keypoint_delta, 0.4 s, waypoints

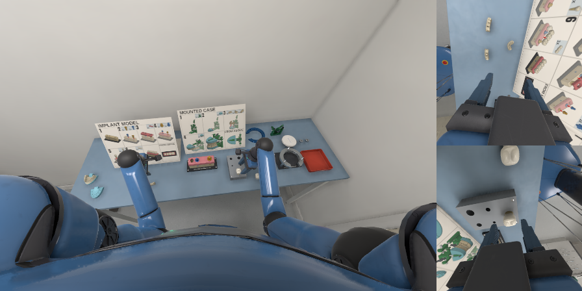R 137 755 360, -32 95 -4, 12 0 -99, 50. L -376 703 340, -14 94 31, -11 -33 94, 69. Base. Camera 1717, 0 83 56, 100 0 0

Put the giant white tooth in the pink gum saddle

R488537498501500500501500500 L500500500 B500500500
